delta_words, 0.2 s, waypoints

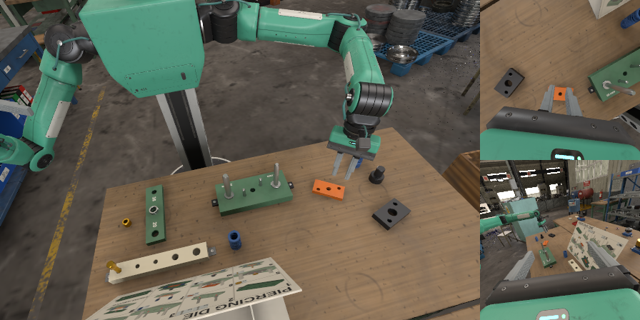R -493 278 367, 97 16 -17, -17 -2 -98, 110. L 236 535 417, -13 97 -21, -89 -2 46, 22. Base. Camera 697, -6 74 67, 100 8 0

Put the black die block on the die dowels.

R right 0 tipaway 0 L right 95 down 22 near 30 tipaway 3 cw 17 tipright 3 B500500500
